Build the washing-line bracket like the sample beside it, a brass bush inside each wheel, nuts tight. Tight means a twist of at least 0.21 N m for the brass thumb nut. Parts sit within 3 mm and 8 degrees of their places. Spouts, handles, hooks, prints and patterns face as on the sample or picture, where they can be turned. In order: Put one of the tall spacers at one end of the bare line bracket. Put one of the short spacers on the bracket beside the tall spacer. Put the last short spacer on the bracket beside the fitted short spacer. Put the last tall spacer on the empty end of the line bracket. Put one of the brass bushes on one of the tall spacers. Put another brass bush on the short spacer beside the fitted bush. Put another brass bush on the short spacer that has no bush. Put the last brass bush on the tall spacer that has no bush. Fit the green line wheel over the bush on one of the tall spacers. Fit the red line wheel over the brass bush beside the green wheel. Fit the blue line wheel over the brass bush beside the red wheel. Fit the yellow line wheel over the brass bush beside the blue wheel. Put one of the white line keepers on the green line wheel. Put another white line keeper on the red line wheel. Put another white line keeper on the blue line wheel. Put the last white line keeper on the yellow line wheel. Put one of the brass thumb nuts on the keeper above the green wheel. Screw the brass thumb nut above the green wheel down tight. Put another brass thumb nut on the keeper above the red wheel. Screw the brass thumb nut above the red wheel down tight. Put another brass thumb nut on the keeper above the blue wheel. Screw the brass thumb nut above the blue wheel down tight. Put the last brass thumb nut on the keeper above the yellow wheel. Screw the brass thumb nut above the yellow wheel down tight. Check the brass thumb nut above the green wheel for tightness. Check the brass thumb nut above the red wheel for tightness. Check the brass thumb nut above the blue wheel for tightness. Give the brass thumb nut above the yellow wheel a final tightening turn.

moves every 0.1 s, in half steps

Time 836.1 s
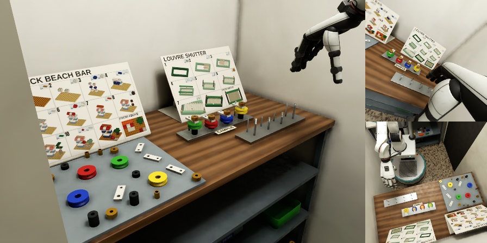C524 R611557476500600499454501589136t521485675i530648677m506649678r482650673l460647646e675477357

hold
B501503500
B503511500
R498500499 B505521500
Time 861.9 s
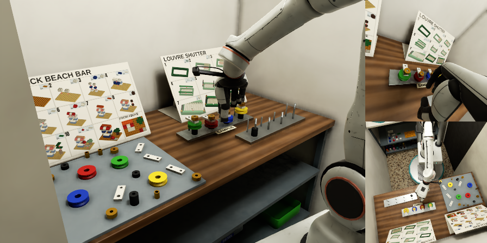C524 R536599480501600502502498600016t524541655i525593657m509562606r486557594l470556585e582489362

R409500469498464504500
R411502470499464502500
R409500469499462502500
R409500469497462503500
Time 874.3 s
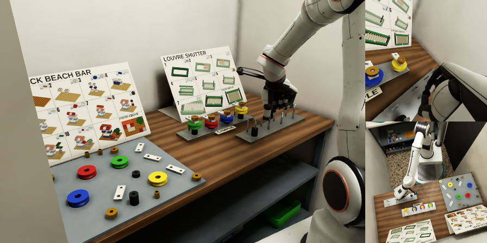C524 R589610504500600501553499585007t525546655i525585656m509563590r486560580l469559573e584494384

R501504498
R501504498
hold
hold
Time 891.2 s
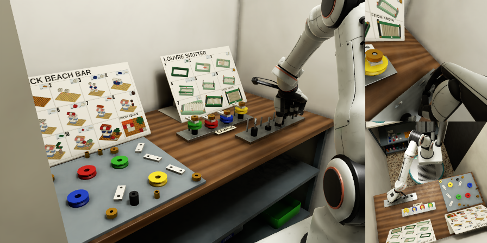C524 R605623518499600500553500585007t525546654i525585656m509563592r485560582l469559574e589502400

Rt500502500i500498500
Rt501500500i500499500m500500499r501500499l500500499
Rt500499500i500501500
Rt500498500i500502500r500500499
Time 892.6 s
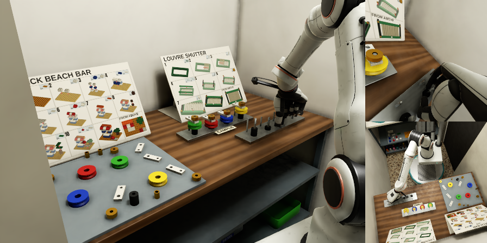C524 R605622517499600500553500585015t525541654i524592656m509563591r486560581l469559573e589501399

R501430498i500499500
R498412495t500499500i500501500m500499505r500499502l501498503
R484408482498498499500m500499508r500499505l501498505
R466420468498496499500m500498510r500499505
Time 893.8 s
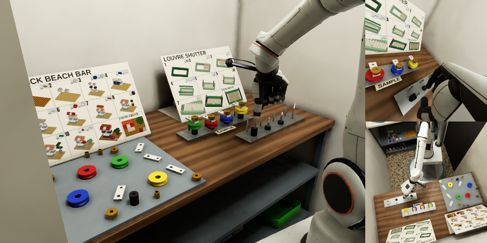C524 R572598487501600501541499591016t525540654i524593656m509562605r486557593l470555584e584489364

R421502427497492503500
R419502426497490503500
R419502426497490501500
R421500427497490501500
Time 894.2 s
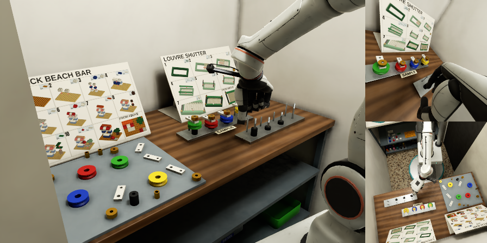C524 R555599471501600501535499594016t525540654i524593656m509562605r486557593l470555584e586488354

R421502427495490502500
R419502426495490502500
R419502426497490503500
R421502427497490503500
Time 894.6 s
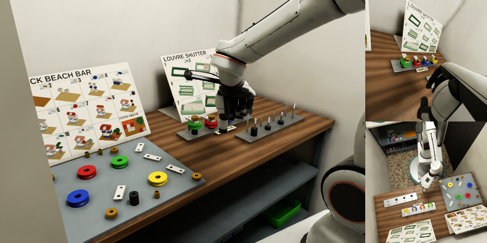C524 R537599455501600501529499596016t525540654i524593656m509562605r486557593l470555584e589488349

R421500427497492503500
R421502427495490502500
R421502427495490502500
R421502427497490501500
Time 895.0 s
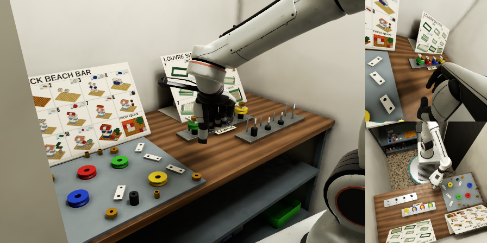C524 R520598440500600500523500597016t525540654i524593656m509562605r486557593l470555584e591488349

R419502426497490501500
R420502428495490502500
R420502428495490502500
R421502427497490503500
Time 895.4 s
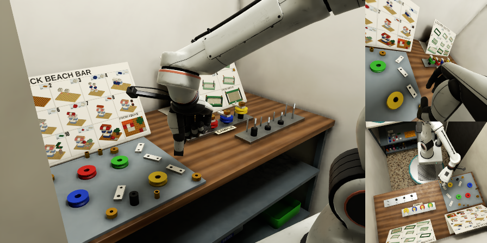C524 R503599424501600500516500599016t525540654i524593656m509562605r486557593l470555584e587488353

R421506427497490503500
R422510429497490501500
R422520429497492501500
R425528431497492503500
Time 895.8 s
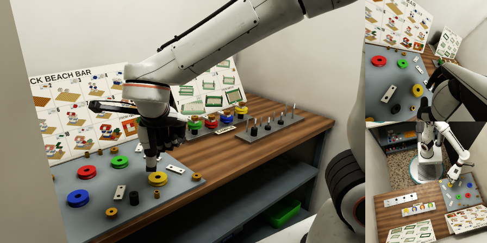C524 R485601408501600500510500600016t525540654i524593656m509562605r486557593l470555584e577489355

R433544438495492502500
R447554451
R467554471497496501500
R488542488
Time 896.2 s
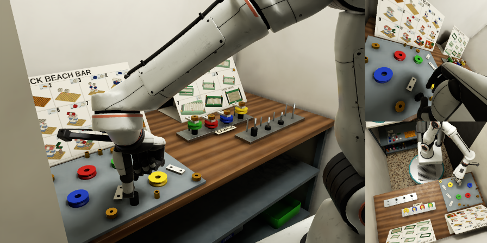C524 R474611397501600499506501600016t525540654i524593656m509562605r486557593l470555584e563491355

R499524497498500504500
hold
hold
hold
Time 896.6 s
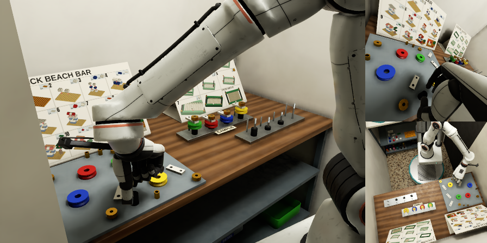C524 R473615397500600498506502600016t525540654i524593656m509562605r486557593l470555584e562491355

hold
hold
R502500501
R504500502
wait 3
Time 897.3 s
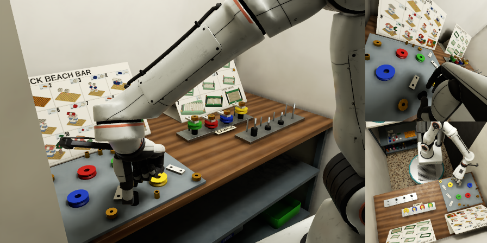C524 R474615397500600498506502600016t525540654i524593656m509562605r486557593l470555584e562491355

R502508501
R501518503
R501526503
R500526500
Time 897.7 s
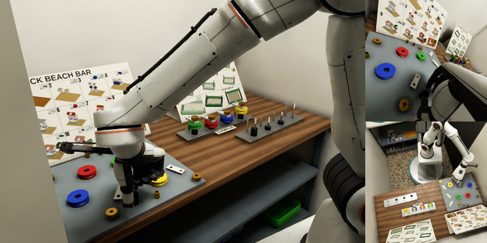C524 R474618398500600498506502600016t525540654i524593656m509562605r486557593l470555584e560492356

R502522501
R502516501
hold
R503500499
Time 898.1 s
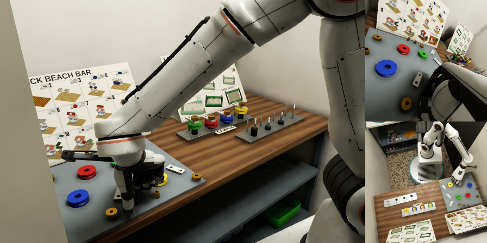C524 R473622398500600498506502600016t525540654i524593656m509562605r486557593l470555584e557493356

Rt500503500i500498500
Rt499505500i500496500
Ri500496500
Rt500503500i501495500
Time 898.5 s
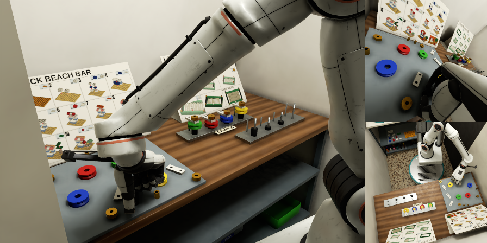C524 R473622398500600498506502600010t524545654i525590656m509562605r486557593l470555584e558493356

Ri500495500m499500501
Rt500502500i500495500
Rt500499500i500499500
Rt500501498i500498498m500500498r500500498l500500499
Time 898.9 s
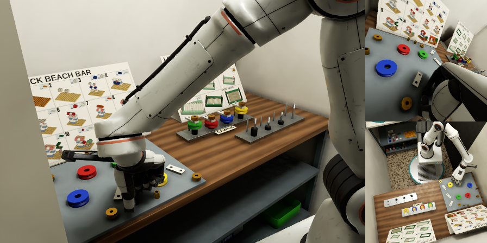C524 R473622398500600498506502600007t524545655i525587657m509561605r486557593l470555584e558493356

Rt501504497i501496497m500500495r500500496l501501496
Rt501505498i501495498r500500496
Rt501506499i501494498m500500495r500500496l501501496
Rm500500496r500500496l501501497
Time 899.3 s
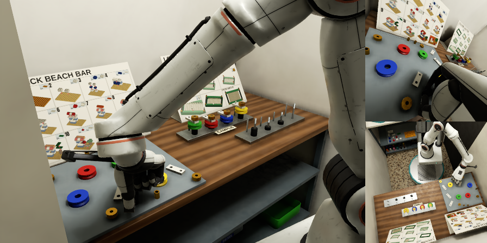C524 R473622398500600498506502600006t525546653i525586656m509561600r486557589l470556580e558493356

Ri501494498m500500496r500501496l501501497
Rt500506498m500500496r500501496l500501497
Ri501493497m500500496r499501496l500501497
R502498501m500500496r499501496l500501497
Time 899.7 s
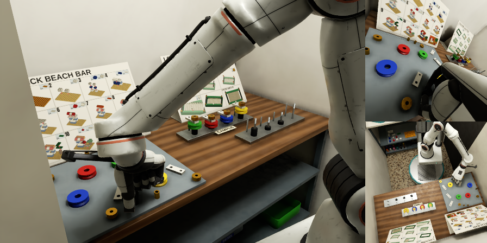C524 R474622398500600498506502600006t525547654i525586656m509562594r486558584l470558576e558493356

R502486501m500501496r499501497l500501497
R504470502
R508448506m500502498r500502498l500501498
R518432514
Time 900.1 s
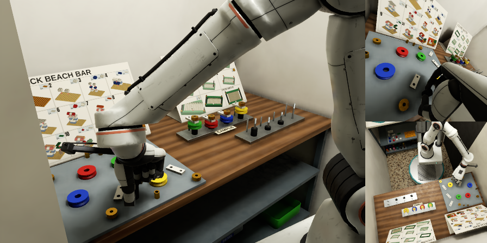C524 R474616398500600498506502600006t525547654i525586656m509563590r486559581l469559573e562491356

R535426530500504500500
R554434547500506500500m500500499r499502499
R570448561501508498500
R575466567501508498500
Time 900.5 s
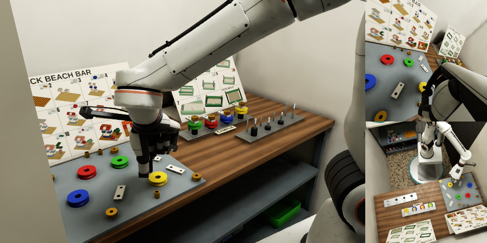C524 R485602408499600498509502600007t525547654i525586656m509564589r485561579l469560572e576489355

R578480571503508499500
R580488572503510499500
R583494571503510499500
R583498571503510499500
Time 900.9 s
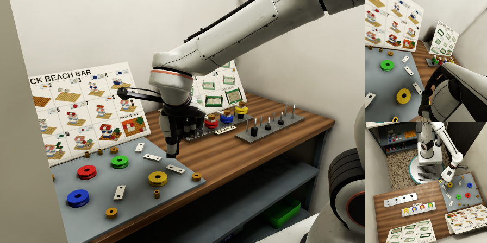C524 R502599423499600498516502599007t525547654i525586656m509564589r485561579l469560572e587488352

R582498572503510497500
R581498574503508497500
R580500572503508497500
R582500572503510499500
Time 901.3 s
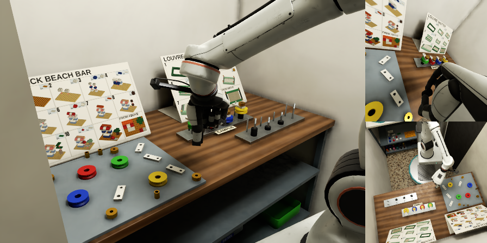C524 R519599439499600498522502598007t525547654i525586656m509564589r485561579l469560572e591488349

R582500572503510499500
R581500570505510498500
R581500570505510498500
R581502570503508497500
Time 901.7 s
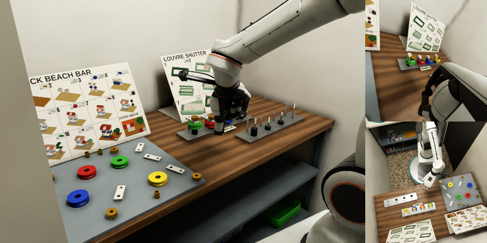C524 R537599454499600499528502596007t525547654i525586656m509564589r485561579l469560572e590488348

R580502572503508497500
R579500573503510497500
R582498572503510497500
R582498572505510498500
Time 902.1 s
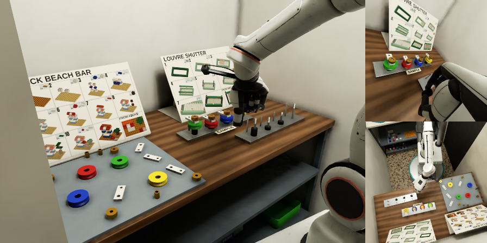C524 R554599470499600499534501594007t525547654i525586656m509564589r485561579l469560572e586488353

R580500572505508498500t500505499
R580500572503508497500
R580500572503510499500
R582500572503510499500
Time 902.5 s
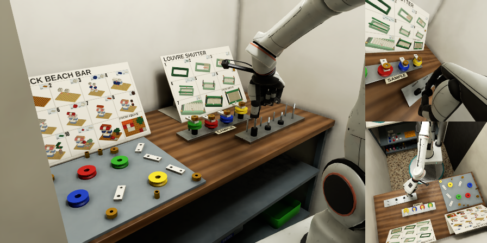C524 R571599485499600499540501592007t525546654i525586656m509564589r485561579l469560572e584489363

R582500572503510497500
R582500572503510497500
R580500572503508497500
R580498572503508497500
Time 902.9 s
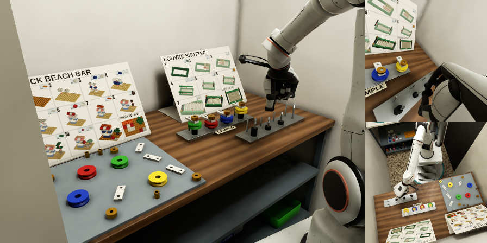C524 R589599501500600500546500589007t525546654i525585656m509564589r485561579l469560572e585491376

R582498572503510497500
R580500572503510497500
R580500572503508499500
R581500570503508499500
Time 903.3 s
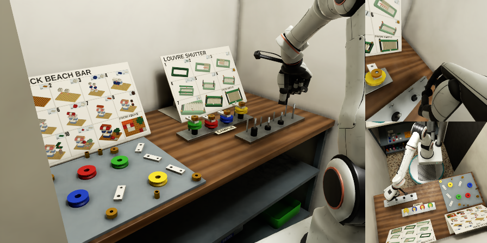C524 R606599517500600500551500586007t525546654i525585656m509564589r485561579l469560572e589496390

R574502565
R564506558
R546512539
R527518523
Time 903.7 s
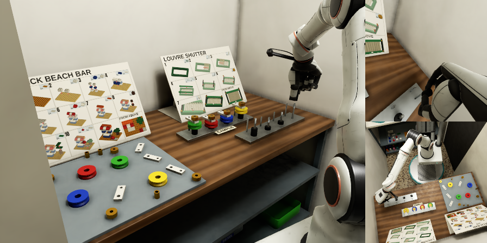C524 R620600529500600500553500585007t524546654i525585656m509564589r485561579l469560572e594503401

R510512511
hold
hold
R499498497503500499500
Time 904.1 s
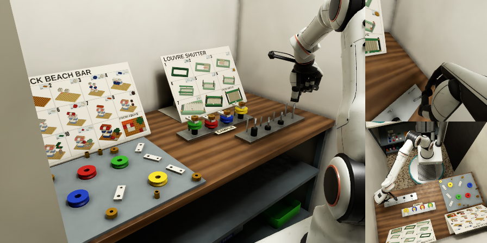C524 R622602531500600501553499585007t524546654i525585656m509564589r485561579l469560572e594504402

hold
hold
hold
hold
R498498495
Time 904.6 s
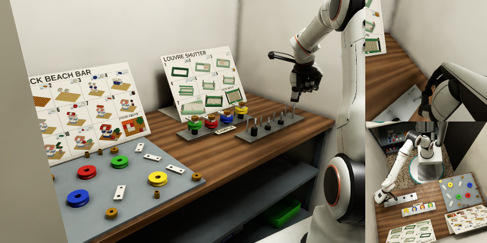C524 R622602531501600501553498585007t524546654i525585656m509564589r485561579l469560572e594503402

hold
hold
hold
R499498497
R497502497501500498500
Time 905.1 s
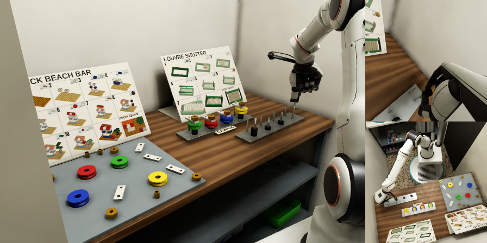C524 R622602530501600501553498585007t524546654i525585656m509564589r485561579l469560572e594503402

R496506498
R496506498
R499506497
R499504497
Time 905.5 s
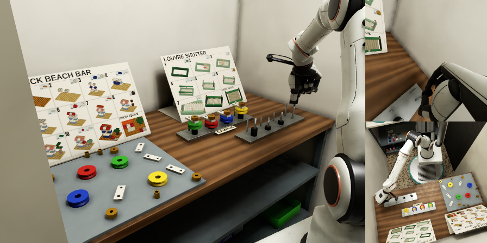C524 R621604530502600502553498585007t524546654i525586656m509564589r485561579l469560572e594503402

R501504498
R501504498
R499504497
R499500497
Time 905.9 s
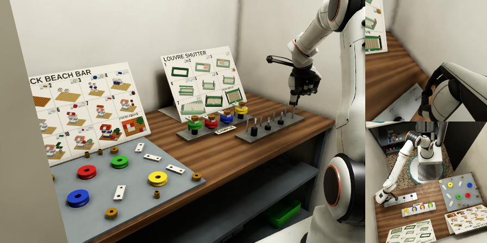C524 R621605530502600502553498585007t524546654i525586656m509564589r485561579l469560572e594504403

hold
hold
R499506497
R499516497
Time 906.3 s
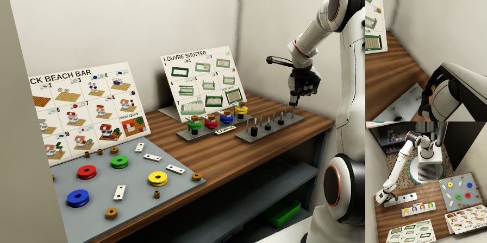C524 R621606530502600502553498585007t524546654i525586656m509564589r485561579l469560572e594504403

R499528497
R499534497
R499540497
R501544498
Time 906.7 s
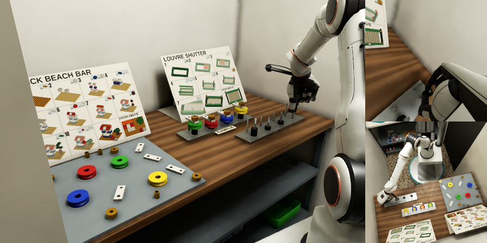C524 R621615530502600501553498585007t524546654i525585656m509564589r485561579l469560572e594506405

R501538498
R500530496
R497524497
R499514497t499504499
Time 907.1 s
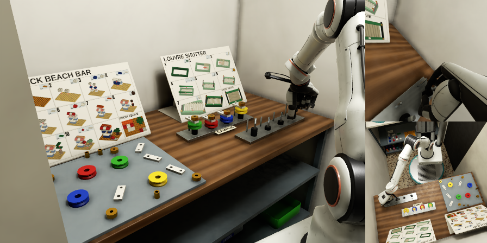C524 R621621530501600502553498585007t524546654i525585656m509564589r485561579l469560572e595508408

R499506497t500505499
Rt500503499i501495497
hold
hold
Rt500502500i501497499
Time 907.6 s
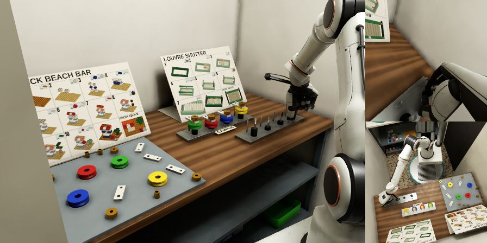C524 R621622530501600502553498585007t524546655i525585656m509564589r485561579l469560572e595508408

Rt500501500i500500501
Rt500499500i500501500
Rt500498500i499502500
Rt500497500i500502500
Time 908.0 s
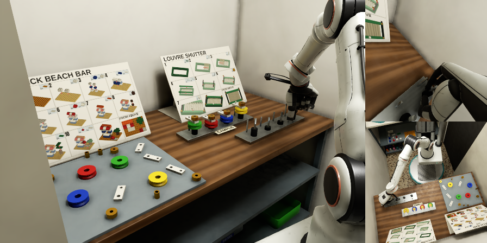C524 R621622530501600502553498585010t524544655i525587657m509564589r485561579l469560572e595508408

Rt500497500i500503500
Rt500497500i500503500
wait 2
Rr501500500l499500500
hold
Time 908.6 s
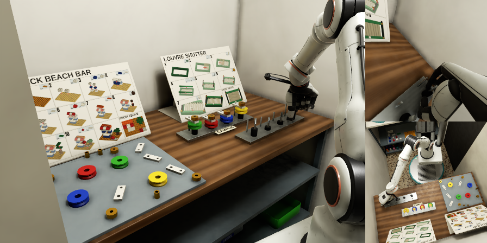C524 R621622530502600502553498585015t524541655i525591657m509564589r486561579l468560572e595508408

hold
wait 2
R501480498r499500500l501500500
R501458498
R501430498
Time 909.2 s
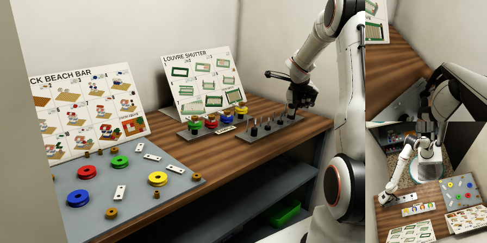C524 R621618530502600502553498585015t524541655i525591657m509564589r486561579l468560572e594507407

R495414496t500504500i500498500m500498517r500496515l502496513
R475414487t501503499i500498499m500498516r500496514l502496512
R450428479t500502500i500499500m500500513r500498511l501497510
R426456470499500502500t500501499i500498499m500501503
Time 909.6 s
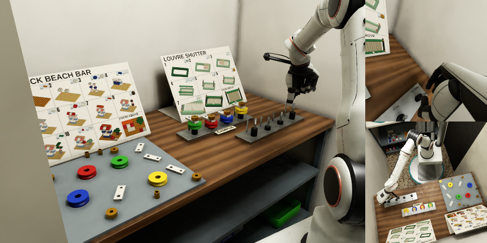C524 R616600528502600502553497585010t524544654i525589656m509561604r486557593l469555584e592501399

R407484462t500503499i500496499m500500498r500500498l501500498
R398500458498500504500t500499500i500499500m500500501r500500501l501500500
R400500459t500500501i500501501r500500501
R402500460500500504500
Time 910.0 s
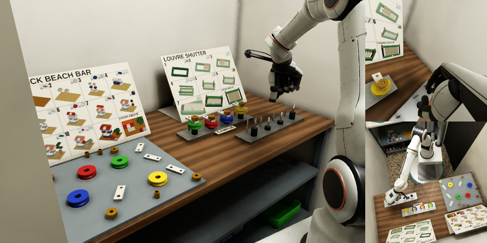C524 R595598520500600502553498585009t524544654i525588656m509561605r486557594l470555584e585497391

R398500458
R401502457
R400500459498500504500
R400500459
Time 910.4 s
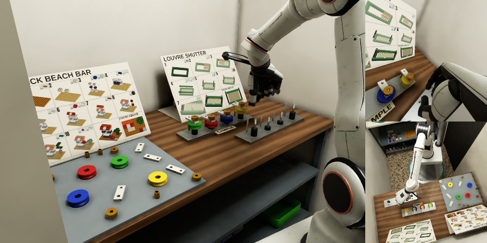C524 R573599512499600503554498584009t524545655i525589657m509562606r486557594l470555585e580494385

R398500458500500504500
R400502459
R402500460498498504500
R400500459498498504500
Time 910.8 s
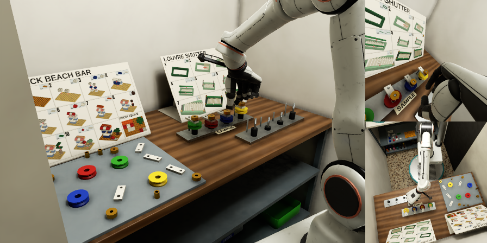C524 R551598503497600504554498584009t524545655i525589657m509562606r486557594l470555585e575494381

R402500460498500504500
R402500460498500504500
R404500461499500506500
R404500461
